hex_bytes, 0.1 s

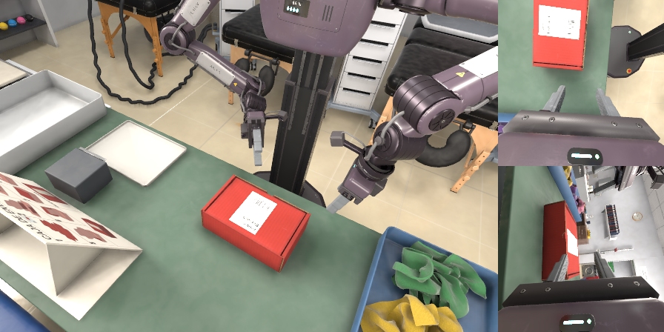R 63 604 620, 6 11 -99, -8 -99 -12, 50. L 237 546 434, -22 97 14, 53 0 85, 60. Base. Camera 1508, 4 72 69, 100 -6 0

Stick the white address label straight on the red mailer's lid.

8008008008008008008BC7FA8017FA800800800754800800800
